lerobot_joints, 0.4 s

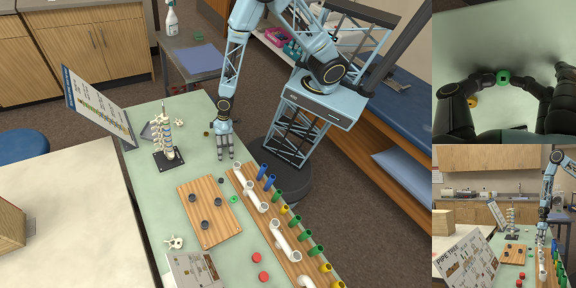R joints 42 46 6 129 24 5 -114, 455 -260 7, 7 8 -99, 61 79 11, 24, tips 0 -27 157, 30 107 170, 0 20 159, -30 108 169. Torso joints 502. Base. Camera 1106 129 934, -53 -34 -78, -62 78 8
{"j1.pos": 42.2, "j2.pos": 46.1, "j3.pos": 5.8, "j4.pos": 129.4, "j5.pos": 23.8, "j6.pos": 4.8, "j7.pos": -114.3, "grip.pos": 16, "thumb_x.pos": 0.0, "thumb_y.pos": -26.7, "thumb_z.pos": 157.1, "index_x.pos": 30.3, "index_y.pos": 107.4, "index_z.pos": 169.7, "middle_x.pos": 0.0, "middle_y.pos": 20.4, "middle_z.pos": 159.4, "ring_x.pos": -30.3, "ring_y.pos": 107.8, "ring_z.pos": 169.4, "t1.pos": 502.0, "forward.pos": 0.0, "left.pos": 0.0, "turn_left.pos": 0.0}

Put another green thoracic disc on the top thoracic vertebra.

{"j1.pos": 40.2, "j2.pos": 42.2, "j3.pos": 4.5, "j4.pos": 130.5, "j5.pos": 23.7, "j6.pos": 7.6, "j7.pos": -112.7, "grip.pos": 6, "thumb_x.pos": 0.0, "thumb_y.pos": -24.1, "thumb_z.pos": 156.2, "index_x.pos": 30.3, "index_y.pos": 100.4, "index_z.pos": 173.7, "middle_x.pos": 0.0, "middle_y.pos": 16.1, "middle_z.pos": 157.7, "ring_x.pos": -30.3, "ring_y.pos": 102.6, "ring_z.pos": 172.9, "t1.pos": 502.1, "forward.pos": 0.0, "left.pos": 0.0, "turn_left.pos": 0.0}
